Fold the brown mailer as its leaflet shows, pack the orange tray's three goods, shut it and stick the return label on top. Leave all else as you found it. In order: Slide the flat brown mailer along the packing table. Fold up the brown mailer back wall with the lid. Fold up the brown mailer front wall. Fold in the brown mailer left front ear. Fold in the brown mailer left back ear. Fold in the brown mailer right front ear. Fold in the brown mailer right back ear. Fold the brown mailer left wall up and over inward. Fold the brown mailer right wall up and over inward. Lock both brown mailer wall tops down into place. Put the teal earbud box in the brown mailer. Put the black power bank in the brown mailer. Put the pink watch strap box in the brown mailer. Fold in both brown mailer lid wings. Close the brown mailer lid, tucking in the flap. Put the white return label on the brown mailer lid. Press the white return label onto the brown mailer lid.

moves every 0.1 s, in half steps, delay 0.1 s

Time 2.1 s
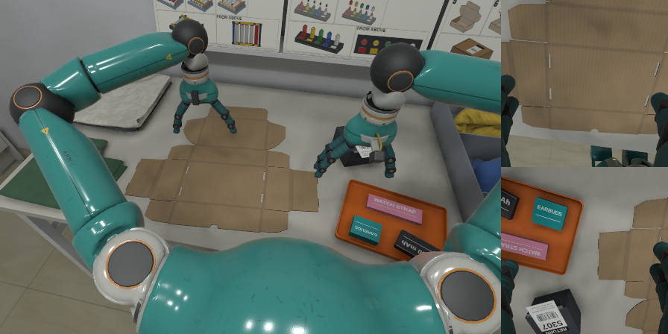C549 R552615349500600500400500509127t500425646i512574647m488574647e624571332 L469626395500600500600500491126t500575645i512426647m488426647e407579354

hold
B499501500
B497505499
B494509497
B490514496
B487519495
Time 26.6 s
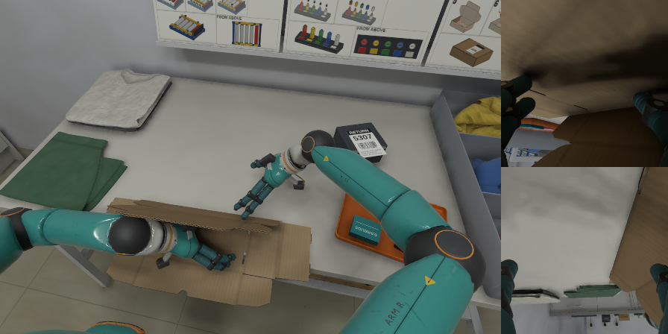C549 R496651369435574516477500403127t500424645i512594636m488574647e564597291 L478663331560574530449507586098t500557646i512442647m488443647e372640329

R525530551504500518500i500494500
R522536548505500514500i500495501 Li500505501
R525536543505500511500i500491506
R552528531501504506500i500490509
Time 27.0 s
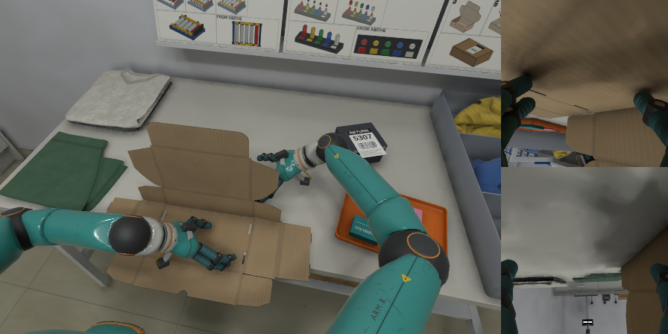C549 R501655379425564518477500403127t500424645i512585637m488574647e558607296 L478663331560574530449507586098t500558645i512442646m488443647e372640329

R583514516499506502500t500502500i500488509m500499500
R602504500500506500500 Li500506502
R607498489500508500500t500504500i500492503m500496500 Lt500502501
R609486480500512500500t500502501i500494502m500497501
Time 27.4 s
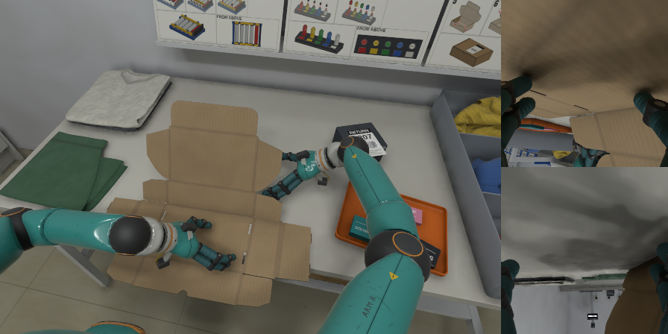C549 R517658383424561521474500403127t500426646i512574646m488573647e556610297 L478663331560574530449507586098t500558645i512442646m488443647e372640329

R599476476500512500500t500510504i500490503m500492503 Lt500503501
R561484485t500501500i500498500m500499500 Lt500503500i500506501
R520498497t500507501i500495501m500495501 Li500506501
Rt500511502i500492502m500491502
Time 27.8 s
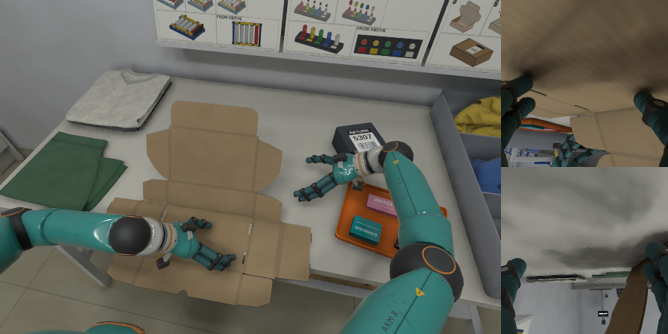C549 R537654378425561526467501406117t500433648i512566648m488567648e563607291 L478663331560574530449507586098t500558646i512443647m488443647e372640329

Rt500498499i500501499m500501499
Rt500492497i500506498m500505498
Rt500491497 Li500506501
R501504506
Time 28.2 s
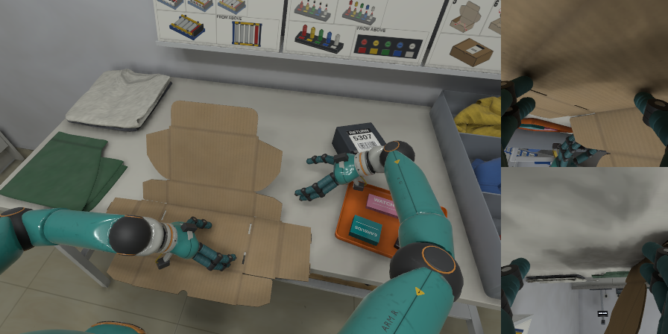C549 R537654378425561526467501405115t500433647i512565648m488566648e563607291 L478663331560574530449507586098t500558646i512443647m488443647e372640329

hold
hold
hold
R502504504
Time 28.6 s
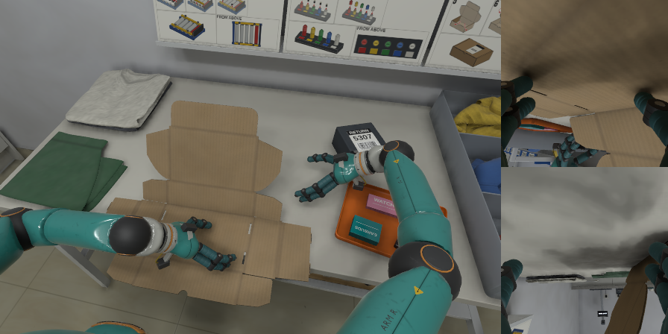C549 R537654378425561526467501405123t500429646i512569647m488569647e562607291 L478663331560574530449507586098t500558646i512443646m488443647e372640329

hold
R499498487500500497500t500503500i500499500m500499500 L500522507
R495490456502498494500t500508502i500495502m500495502e550472442 L500510507
R490482433503494492500t500502500i500498500m500499500 L500496507
R487478423501492491500t500500499m500499499 L499484504
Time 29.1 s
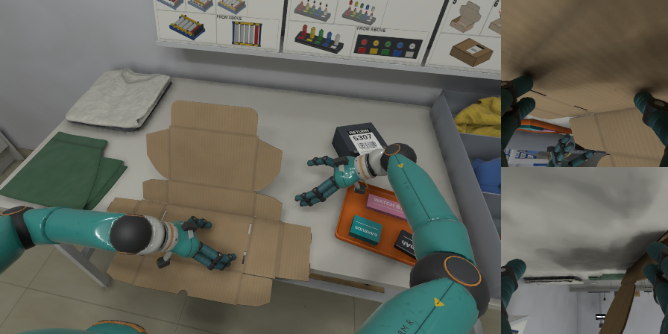C549 R536653372427563526468503405116t500434647i512567647m488566648e567605285 L478663331559575529449507585098t500559646i512444647m488443647e372639329

R483472408504490488500t500501499i500498499m500498499 L490470503499508502500t500500499i500501501e493472517
R482468393506486485500t500501500i500499500m500499500 L478466503499518504500t500499500i500498500
R482472400507482483500t500512502i500491502m500492502 L454472506499536512500t500498500i500496499m500501500
R483478421509482481500t500504500i500496500m500496500 L430478511497552518500t500498500i500497499
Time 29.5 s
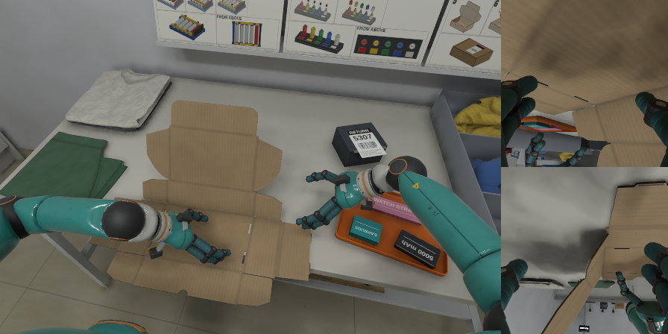C549 R532647351432570523477509403113t500435646i512565647m488565647e578594266 L474657332559577523457506590097t500559645i512447648m488443647e370634332

R487486446509482481500 L413482513496560519500t500495500i500500499m500502500
R490492466509480481500t500499499i500499499m500499499 L403482514497562518500t500499500i500499500m500499500
R481496479513472479500i500497499m500497499 L400486511499556512500i500499500m500501500
R468498486517466477500t500502499 L398492507500546507500t500501500i500499500
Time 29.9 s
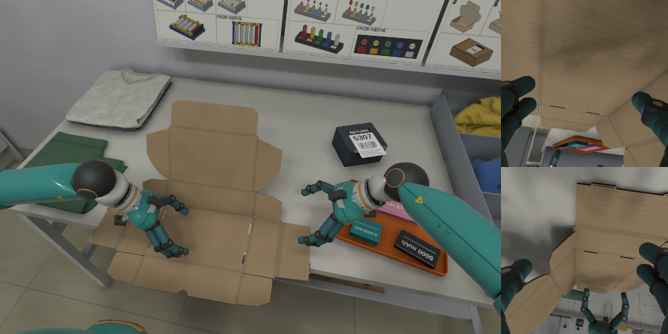C549 R530644340441578519493519402104t500439646i512560647m488560647e581586256 L454653334552585498499504600095t500556646i512445647m488444647e352618333

R450500493520460473500t500504500i500496500m500496500 L397500502500530497500e407462447
R438498497522454469500t500504500i500495500m500495500 L400502498502518484500
R427498501524450471500t500503500i500495500m500495500e485504551 L400506491504512474500
R425498504524450471500t500506500i500495500m500495500e480502557 L401508487505508466500e395440386
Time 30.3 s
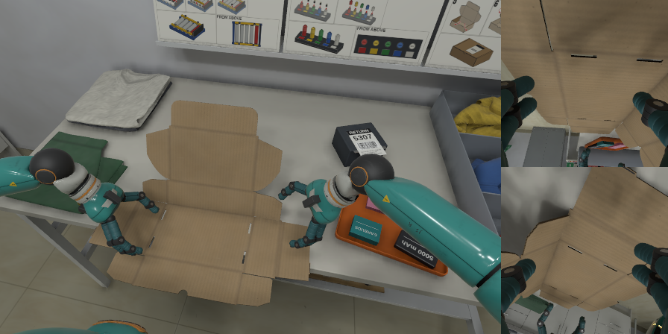C549 R518644338453587516530532410095t500443646i512554647m488554647e580586261 L432652335557581488519501598095t500557646i512444647m488444647e331610321

R434500506519456474500t500503500i500495500m500495500 L415508485506506465500e421422395
R444500506515464479500t500502500i500495500m500495500 L431506486506504468500e449422418
R448504507511468481500t500506500i500495500m500495500 L441510486505502469500e466444435
R446504510511468478500t500503500i500496500m500496500 L449508488508500469500
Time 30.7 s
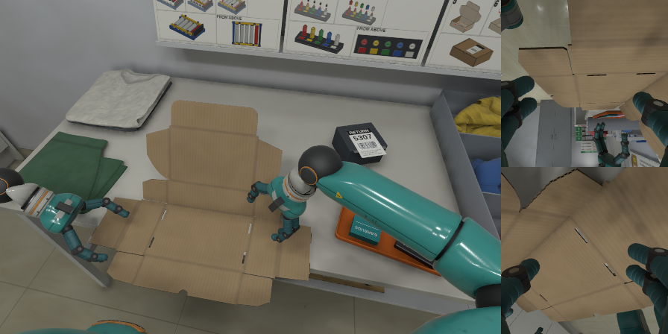C549 R504644339466593515562535430085t500447646i512549647m488549647e575587273 L415654332575565488521493597095t500557646i512444647m488444647e313594299

R441502513512468477500t500504500i500495500m500495500 L454508489512498469500e484464454
R433520513508466472500i500495500m500495500 L463516486514498471500e487486463
R426524520509460464500t500505500i500495500m500495500 L474518488517496470500e486514465
R422530525508458462500t500502500i500498500m500498500 L479524487520492470500
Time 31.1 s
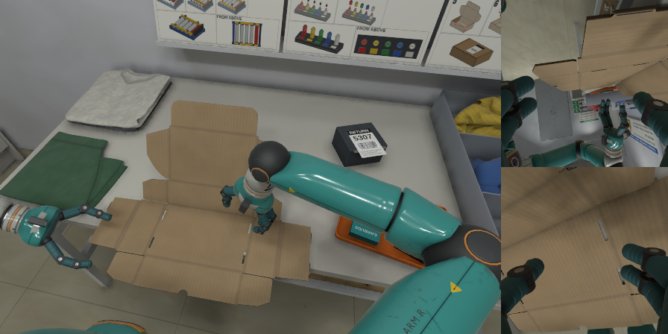C549 R491646342481597515585524452075t500452646i512543647m488543647e566588288 L406656330588547496516479596095t500557646i512444647m488444647e309588289

R423536523507462463500t500510500i500492500m500492500 L481532489520486470500
R436536520506468468500t500503500i500495500m500495500 L484538488521482471500
R452538515504474474500t500504500i500495500m500495500 L485544489523482472500
R469536509503484485500t500505500 L493544490522480477500
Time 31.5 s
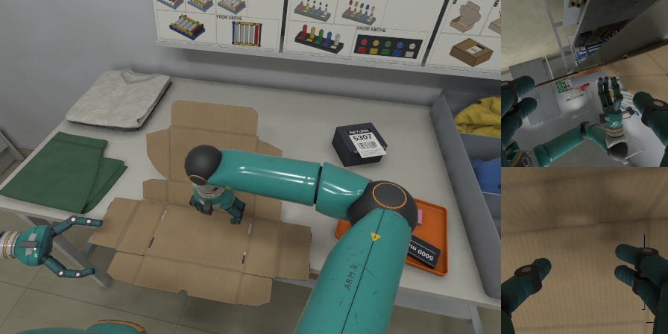C549 R476654347503598518598500478062t500458646i512537647m488537647e546590307 L402663328596526512498462593095t500557646i512444647m488444647e305604275

R485532504502492494500t500505500 L496540492520480480500
R497530500t500503500i500497500m500497500 L498526496512488487500
R500530500t500502500i500499500m500499500 L501510498505496494500
R500528500500500500500
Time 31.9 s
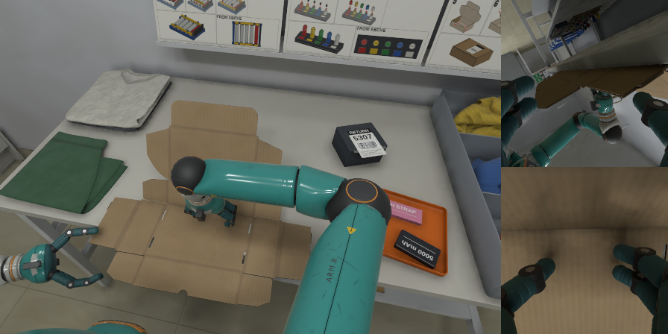C549 R473661348508598519599496484056t500462646i512535647m488535647e539594311 L401669327596511525482453586095t500557646i512444647m488444647e307624260

R500528500i500501500m500501500 L500500500
R501526498
R504526498
Rt500497501
Rm500499501
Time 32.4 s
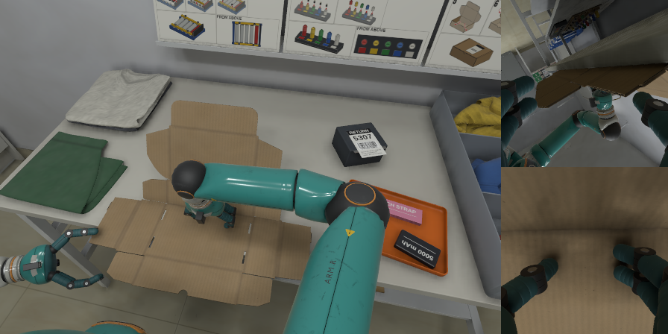C549 R473663348506598520599497485054t500465645i512535647m488536646e539596311 L401669326596510525482453586095t500557646i512444647m488444647e308624259

hold
Rt500496501 L500500503
Rm500499501
L501500506
Rt500495502m500499502
hold
Rm500499502
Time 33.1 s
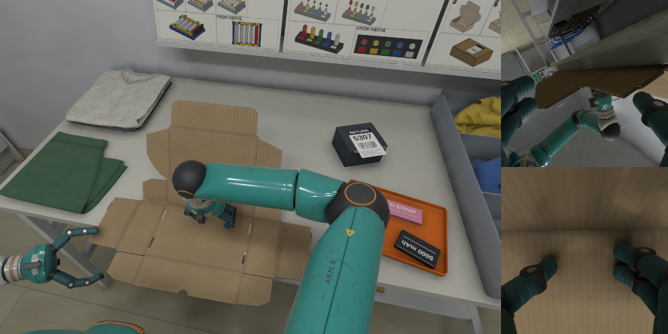C549 R473663348507598520599497484054t500465645i512535647m488536646e539596311 L401669327596510525482453586095t500557646i512444647m488444647e308625260

Rt500495502
L506500502
Rt500494501 L519500501500502500500
Rt500494501m500499501 L539502501500504500500
L568502495
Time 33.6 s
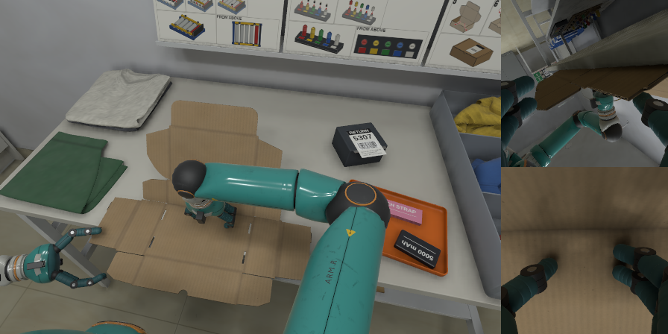C549 R473663348507598520599497484054t500464645i512535647m488535647e539596311 L404669327596510524483453586095t500557646i512444647m488444647e308625261

Rt500494501 L591500487
L599500483
L592500486
Rt500493501m500500501 L566496491496502502500
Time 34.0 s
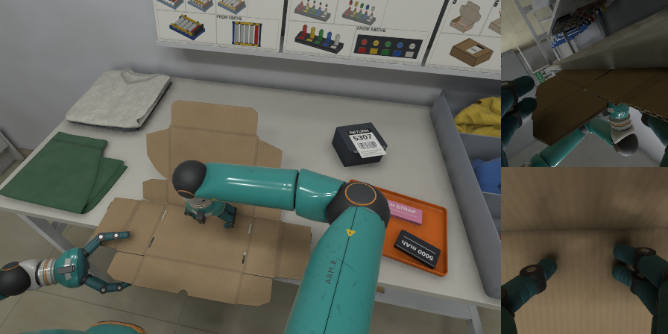C549 R473663348507598520599496484054t500464645i512535647m488535647e539595311 L424669323597510524484453587095t500557646i512444647m488444647e312633266

L540490497492504504500
L524480501486508505500
L516474505480512507500
Rm500501501 L511474508475516511500
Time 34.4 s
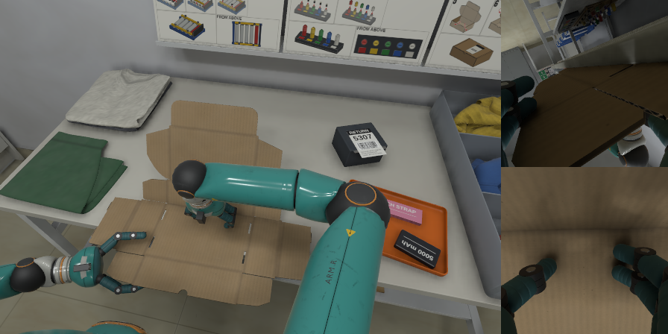C549 R473663348507598520599496484055t500464645i512535647m488535647e539595311 L432666322597514518489459591095t500557646i512444647m488444647e314634276

L510476510472516514500
Rt500493502 L511476513473514517500
L511476515475512521500
L511476518478512523500i500501500e525412578
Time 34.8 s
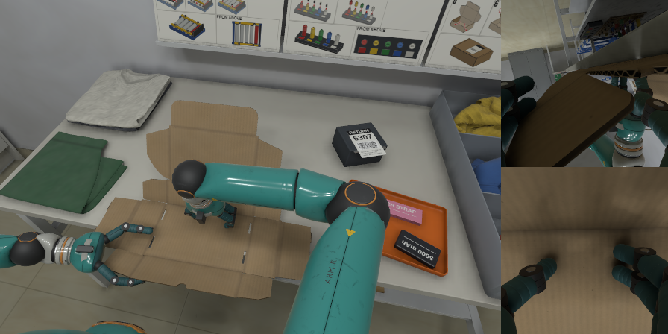C549 R473663348507598520599496484054t500464645i512535647m488535647e539595311 L434661323596528504503477597096t500557646i512444647m488444647e314616295

Rm500501501 L513478519481512523500e529426566
Rt500492501 L513480519484510525500m500502500e530432557
L511480523490506527500m500503500
L509478524497504528500
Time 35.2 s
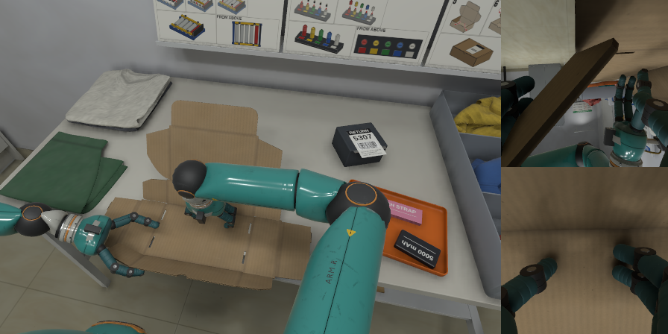C549 R473663348506598520599497484054t500464646i512535647m488535647e539595311 L436657326589545492514490599096t500557646i512445647m488442646e320600309

L509480524500504527500m500503500e530438537
Rt500491501e495508504 L512480528502502528500t500497500i500502500m500504501e532450534
Rm500502501 L512480534502500528500t500493500i500505500m500508501e534456532
L512482538502498524500t500487501i500510501m500513502e532462528
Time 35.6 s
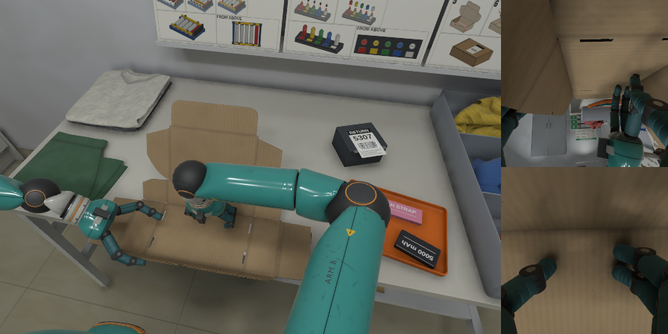C549 R473663348507598520599496484055t500464645i512535647m488535646e539595311 L438653331577563491518492598095t500555646i512445647m488441646e326586317

L510490537503498520500t500480500i500516501m500520502e531476525
L508494536503498517500i500517501m500518501e528482523
L508498533502498514500t500484498i500518500m500517500
L508504533504498515500t500498500i500509500m500505500
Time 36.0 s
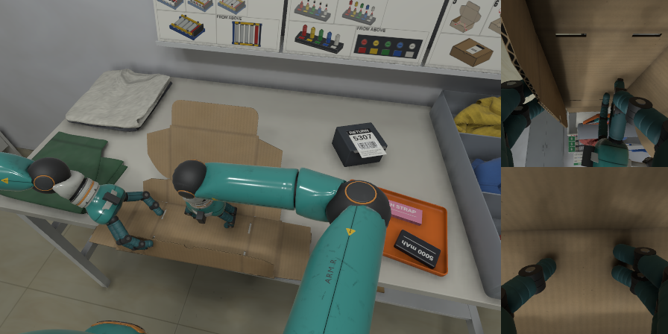C549 R473663349507598520599497484055t500463645i512535647m488535646e539595311 L439652337568573493518493598064t500536646i512452648m488456648e332580322

Rm500503502 L510506534504500515500t500512500i500504499m500498499
L508508533502500514500t500517500i500498498m500491498
Rm500504502 L506510529503498512500t500513500m500491499
L505512521i500504499m500493499
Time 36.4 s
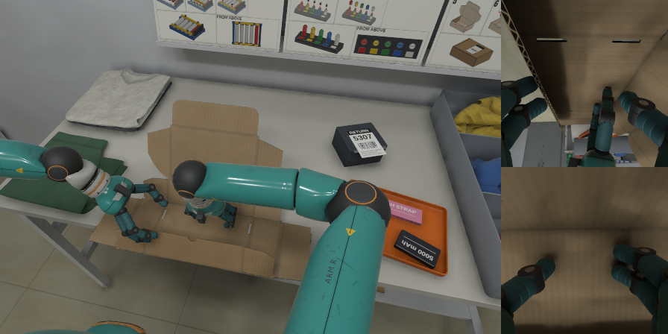C549 R473663349507598520599496484056t500462645i512535647m488534647e539595311 L441653343560580495518493598078t500545646i512447646m488454646e338578327

Rt500493501 L503508512502500504500i500508500m500497500
Rm500505501 Li500510501m500501500
Rt500494501 Li500512501
Li500513501m500502500
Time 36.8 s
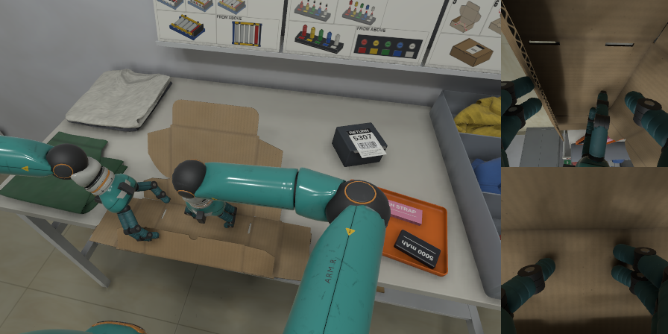C549 R473663349507598520599496484056t500463645i512535647m488534647e539595311 L441653344557582496517493598084t500549646i512445645m488450646e340578328

Rt500494502 Li500514501
Rm500505502 Li500514501
Rt500494502 Li500514501
Rt500494501 Li500514501
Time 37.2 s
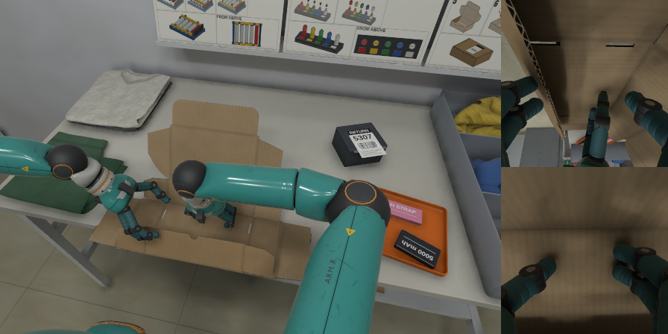C549 R473663349506598520599497484055t500463646i512535647m488535647e539595311 L441654344557582496517493598082t500549646i512448646m488451646e340578328

Rm500505501 Li500514500
Li500514500
hold
Rt500495501
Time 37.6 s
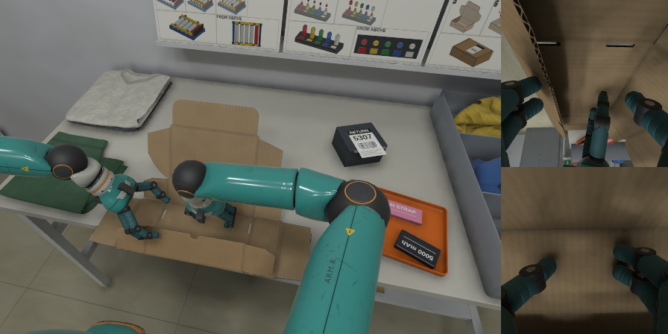C549 R473663349507598520599497484055t500464646i512535647m488535647e539595311 L441654344557582496517493598080t500549646i512452647m488451646e340578328

hold
Rm500505501 Lt500501500i500510500m500499501
L500500500501502496500t500502500i500509500
L497494490500502490500t500501500
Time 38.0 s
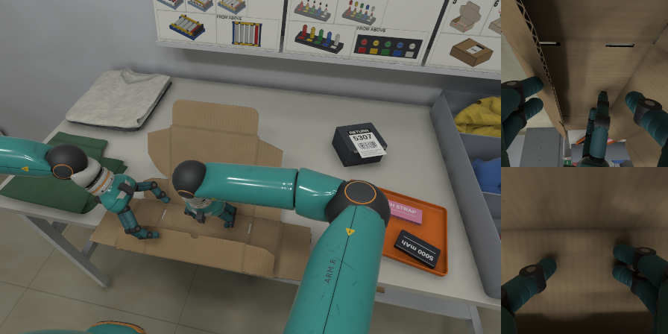C549 R473663349506598520599497484055t500464646i512535647m488535646e539595311 L441653344558582496517493598080t500549646i512453647m488450647e340578328

L494494481498502486500t500503500i500505500m500498500
L493498475497502483500t500501500i500505500m500501500
L492504467497504478500t500505500i500498501m500496500
L491508459497504470500t500502500i500500501m500501500
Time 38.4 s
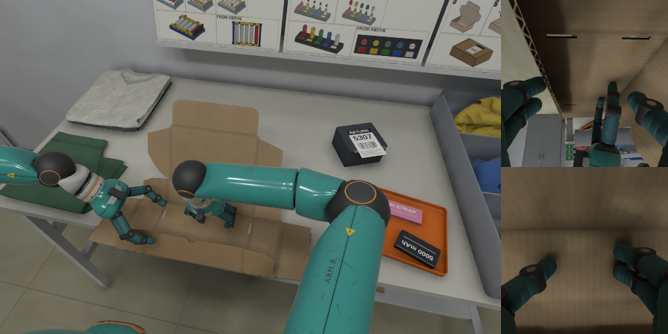C549 R473663349506598520599497484055t500464646i512535647m488536646e539595311 L440651338566575493518493598081t500551646i512456647m488450647e335579324

L491514461498502469500t500504499i500493500m500495499
L491520469497500470500t500503500i500493500
L490524473498498472500i500492500m500496500e466546468
Rm500505502 L489524475498498472500i500494499e470554466
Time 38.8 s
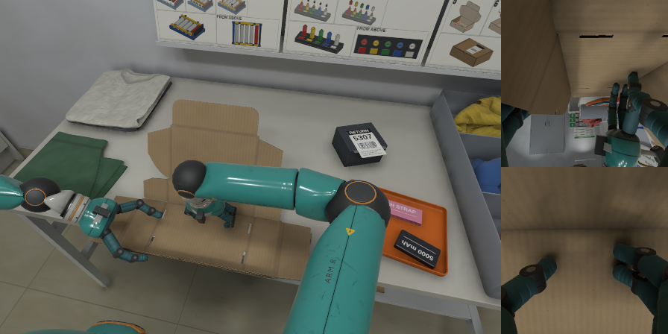C549 R473663349506598520599497484055t500464646i512535647m488536646e539595311 L438654330581558491516492598092t500556646i512449647m488446646e326587317

L495516484500498480500i500497499e479544475
L499508494e491522489
Le498504499
Rt500495500
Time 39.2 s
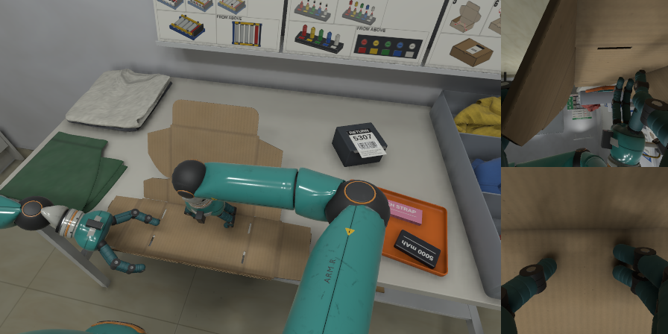C549 R473663349507598520599497484055t500464646i512535647m488536647e539595311 L437656327587548493514490599095t500557646i512445647m488444647e321595312

hold
hold
hold
L467504511497504520500
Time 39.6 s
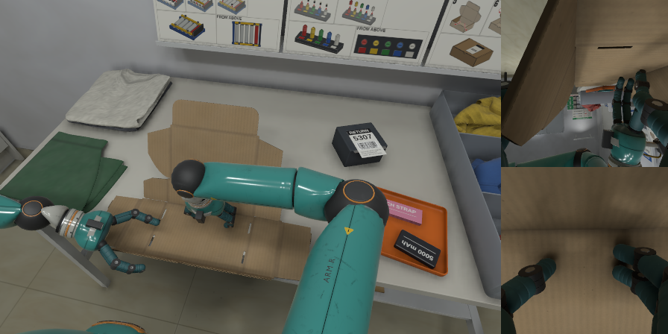C549 R473663349507598520599496484055t500463645i512535647m488535647e539595311 L437657327587548493514490599095t500557646i512445647m488444647e321594312

Rt500496501 L436508520495506544500e498432493
L431508526496504549500e499448492
Rt500496502 L443508530498502543500
L466502542499500529500
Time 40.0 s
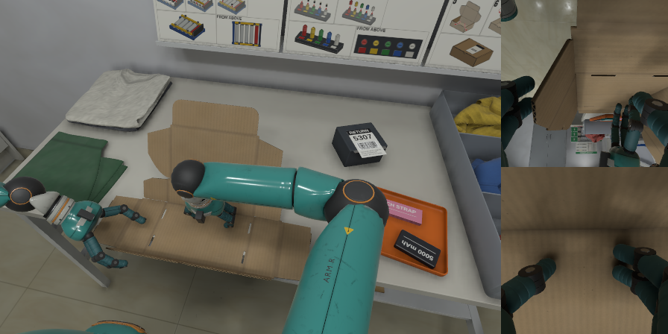C549 R473663349507598520599496484055t500463645i512535647m488535647e538595311 L424658331570570489519497598095t500557646i512445647m488444647e321585311

L497494555498500513500
L521490563
L534492565
L548494553m500503500
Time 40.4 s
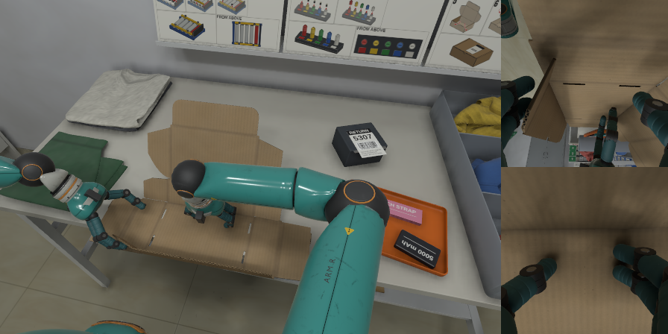C549 R473663349507598520599496484055t500464645i512535647m488536647e539595311 L424657342563576488520499598096t500557646i512445647m488442646e325584315

L565498533m500504500
Rm500505501 L576504511m500505500
L579508493m500506501
L544506487
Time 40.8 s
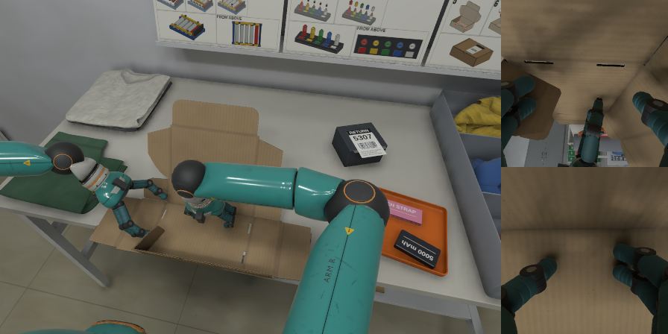C549 R473663349507598520599496484055t500464645i512535647m488536647e539594311 L439657347563577488520499598095t500557646i512445647m488445646e335588326

Rt500495501 L485498494
L435492504
L407490511m500499500e445480447
L398490524498500496500m500498500
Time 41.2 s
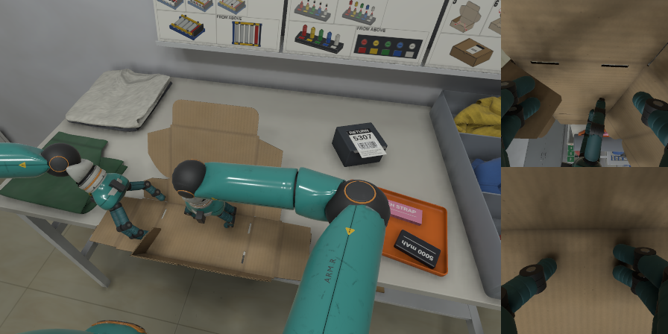C549 R473663349507598520599497484055t500464645i512535647m488536646e539595311 L433656347563577488519499598094t500557646i512445647m488448647e334587325

L399494540497500490500m500497500
L423504550496502485500
L462512562496502485500
L496518556498500489500
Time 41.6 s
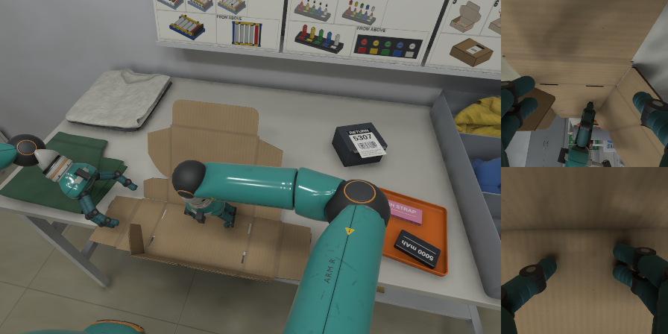C549 R473663349507598520599497484055t500464645i512535647m488536646e539594311 L414655356569571487520500598095t500557646i512445647m488445647e324586314

L515518541499500492500
L529514521
L544508505
L540498482500498503500
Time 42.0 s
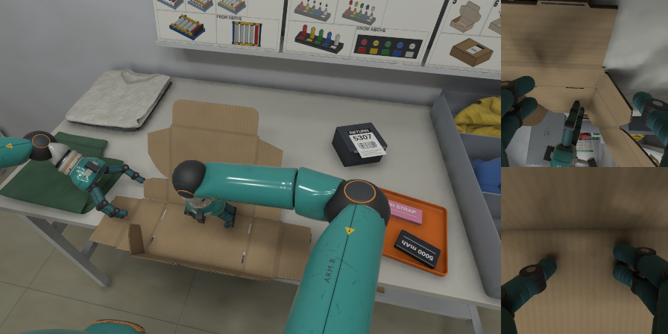C549 R473663349507598520599497484055t500464645i512535647m488536646e539594311 L419658363573567485520500598095t500557646i512445647m488445647e328592319

L520488455501498506500
L508488442503500510500t500501500i500499500m500499500
L515492439503500512500
L519498454502500511500
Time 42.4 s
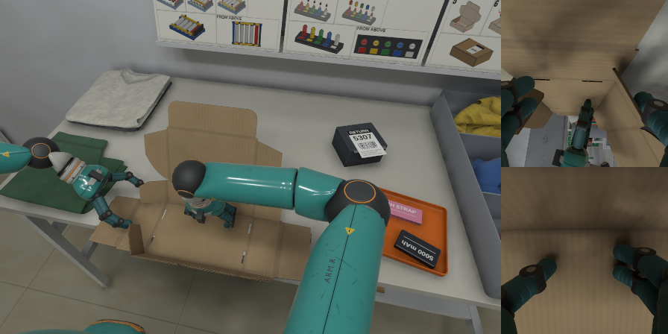C549 R473663349507598520599497484055t500464645i512535647m488536646e539594311 L423656353569571487519499598097t500558646i512444647m488445647e327589318

Rm500505502 L513500479t500499500e505484504
hold
hold
Lt500498500
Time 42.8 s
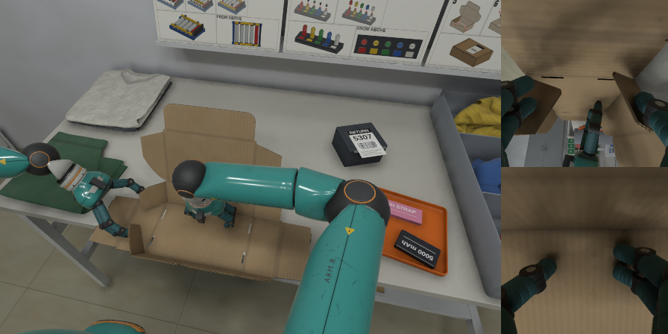C549 R473663349507598520599497484055t500464645i512535647m488536647e539594311 L425656348567574488519499598097t500559646i512444647m488444647e327585318

hold
hold
L500504500
hold
Lt500498500
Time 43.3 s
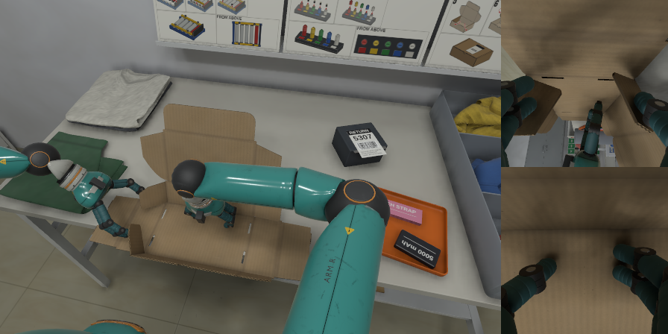C549 R473663349507598520599496484055t500464645i512535647m488536647e539594311 L425656348567573488519499598097t500558645i512444647m488444647e327585318

L502502501
hold
L507502498499500502500t500501500i500498500m500497500
L533502482501500506500
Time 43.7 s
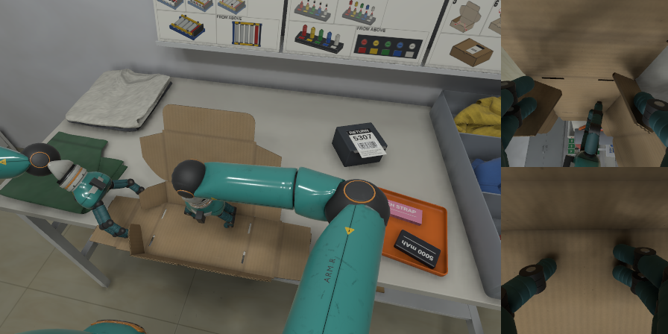C549 R473663349507598520599496484055t500464645i512535647m488536647e539594311 L425656348567574488519499598096t500558645i512444647m488444647e327585318

L562504469501502508500t500503500i500496500m500496499
L576506471t500503500m500497499
L576512481500500503500t500504500i500497500m500496499
L560514492i500498500
